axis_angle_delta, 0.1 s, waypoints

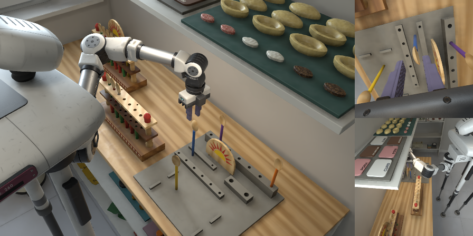R 662 -128 243, 0 0 -100, 98 -21 0, 29. Base. Camera -81 -675 1101, 55 47 -69, 65 -76 0

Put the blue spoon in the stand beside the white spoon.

position: 0.0 -0.6 -0.2; rotation: -0.50 -0.27 0.82 1.0
base: -0.1 0.0 0.0
